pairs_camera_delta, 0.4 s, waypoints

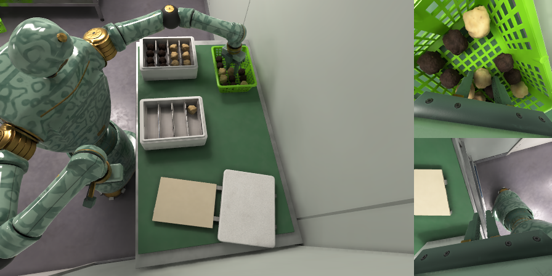R -315 148 742, -8 41 91, -99 8 -13, 14. L 127 -350 1136, 1 50 86, 74 58 -35, 41. Base. Camera 921, 9 -41 -91

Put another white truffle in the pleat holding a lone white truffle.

L: position x=+0 y=-17 z=-40 rotation rx=+0.0 ry=+0.1 rz=+0.5 grip=-2 | base forward=+0 left=+0 turn_left=+0.0
